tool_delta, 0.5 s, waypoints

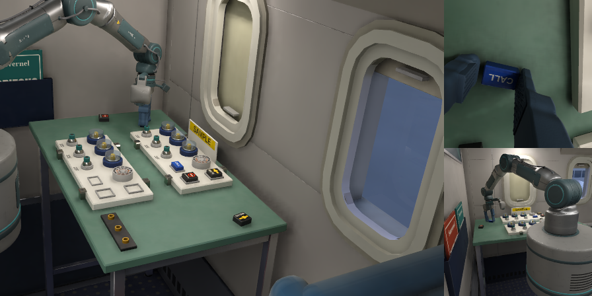R -214 736 1794, -1 99 -15, -3 -15 -99, 45. Base. Camera 755, 4 41 91, 100 -9 0

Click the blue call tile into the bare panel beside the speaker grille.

R500500495500500500490 B500500500
